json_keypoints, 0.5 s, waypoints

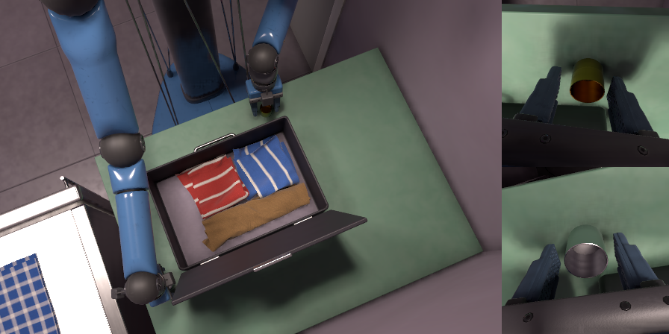R 608 -326 38, 0 4 -100, -100 -2 0, 62. L 243 117 32, 24 -4 -97, 16 99 0, 54. Base. Camera 672 -101 1339, -21 8 -97, 37 93 0
{"right": {"points": [608.0, -330.2, 157.9, 648.5, -325.3, 37.8, 566.5, -326.8, 38.1]}, "left": {"points": [213.5, 121.7, 148.0, 248.3, 153.6, 31.6, 236.8, 80.5, 31.7]}, "base": [0.0, 0.0, 0.000]}

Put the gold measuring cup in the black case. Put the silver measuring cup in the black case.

{"right": {"points": [607.4, -330.0, 146.1, 635.1, -325.4, 26.2, 579.1, -326.3, 26.3]}, "left": {"points": [214.2, 121.9, 136.1, 247.0, 140.9, 19.7, 239.5, 93.5, 19.7]}, "base": [0.0, -0.1, 0.000]}
